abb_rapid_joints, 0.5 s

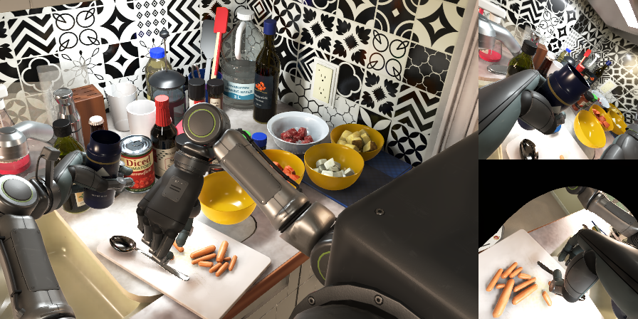R joints 38 -10 83 36 -113 -85, 600 21 59, 12 6 -99, -42 91 0, 10, tips 20 36 128, 21 76 129, 8 51 88, -11 48 79, -25 46 71. L joints 39 8 70 68 -68 17, 754 27 143, -25 -87 -42, -97 25 5, 3, tips 17 -39 145, 26 -65 146, 6 -54 145, -15 -65 143, -33 -93 130. Torso joints 863. Camera 1 367 759, 63 -52 -58, -63 -78 2
T_ROB_R: MoveAbsJ [37.6,-10.1,83.3,36.2,-113.1,-84.7], vmax, fine, tool0;
T_ROB_R: g_MoveTo 10.1;
T_ROB_R: Set_thumb [20.3,35.8,127.9];
T_ROB_R: Set_index [20.8,76.0,129.4];
T_ROB_R: Set_middle [7.5,51.4,87.9];
T_ROB_R: Set_ring [-11.5,47.9,78.9];
T_ROB_R: Set_little [-25.1,46.5,70.6];
T_ROB_L: MoveAbsJ [39.1,8.4,69.6,68.0,-67.6,16.6], vmax, fine, tool0;
T_ROB_L: g_MoveTo 2.6;
T_ROB_L: Set_thumb [17.3,-39.1,144.7];
T_ROB_L: Set_index [26.1,-64.9,146.5];
T_ROB_L: Set_middle [5.8,-54.2,145.2];
T_ROB_L: Set_ring [-15.0,-65.3,143.4];
T_ROB_L: Set_little [-32.8,-93.0,130.1];
Set_torso [863.0];

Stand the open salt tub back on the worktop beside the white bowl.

T_ROB_R: MoveAbsJ [39.8,-8.8,84.9,38.9,-115.6,-81.4], vmax, fine, tool0;
T_ROB_R: g_MoveTo 9.9;
T_ROB_R: Set_thumb [20.4,35.2,127.9];
T_ROB_R: Set_index [20.6,75.7,129.3];
T_ROB_R: Set_little [-24.8,46.4,70.6];
T_ROB_L: MoveAbsJ [39.1,8.4,69.7,67.9,-67.7,16.7], vmax, fine, tool0;
T_ROB_L: g_MoveTo 0.0;
T_ROB_L: Set_thumb [21.2,-66.7,134.8];
T_ROB_L: Set_index [24.3,-50.6,141.4];
T_ROB_L: Set_middle [5.8,-52.7,144.6];
T_ROB_L: Set_ring [-14.7,-62.2,142.4];
T_ROB_L: Set_little [-32.6,-92.8,130.1];
